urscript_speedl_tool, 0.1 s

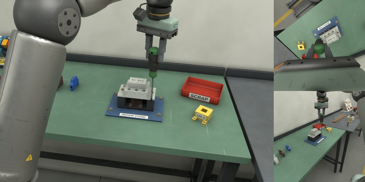R 67 307 686, 0 100 1, -84 0 55, 31. Camera 535, 2 54 84, 100 -4 0

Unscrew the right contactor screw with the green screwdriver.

speedl(in_tool([-0.011, 0.006, -0.076, 0.03, -0.08, 2.00]), a=5)
rq_move(204)
